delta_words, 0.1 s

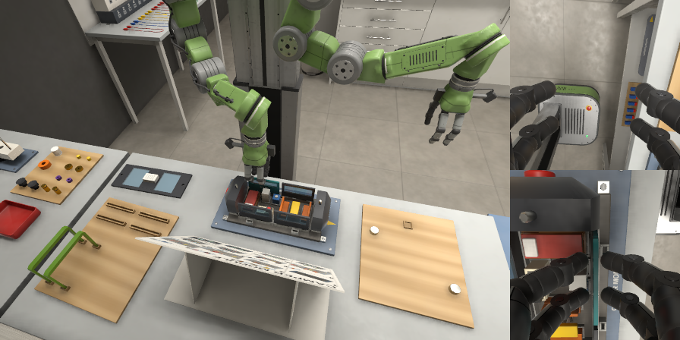R -30 662 567, 1 100 1, 26 -1 97, 10, tips 19 -13 146, 18 13 146, -18 13 146, -18 -14 146. L 505 576 643, 0 100 0, -24 0 -97, 69, tips 18 43 147, 18 -42 146, -18 -42 147, -18 42 146. Base. Camera 776, -5 74 67, 100 6 0

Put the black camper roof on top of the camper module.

R left 19 up 27 near 8 open 26t500485500i500515500m500515500r500486500 L right 0 tipaway 0 open 1t500500500i500500500m500500500r500500500 B500500500
